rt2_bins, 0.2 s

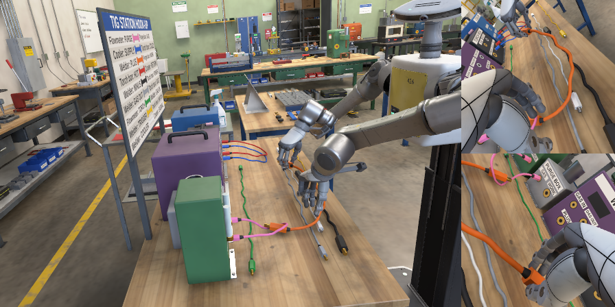R 523 -114 109, 11 -18 -98, 84 54 0, 20, tips 16 32 134, 26 68 135, 7 69 135, -11 47 60. L 533 276 130, 10 4 -99, -16 99 3, 38, tips 14 -23 134, 26 -77 135, 7 -78 136, -11 -43 71. Base. Camera 774 1116 650, -1 -93 -36, -99 5 -9

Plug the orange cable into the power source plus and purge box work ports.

0 120 109 128 128 128 122 243 128 128 128 128 128 128 128 128 128 128 128 128 129 128 136 128 120 148 160 128 128 128 128 128 128 128 128 128 128 128 128 128 128 128
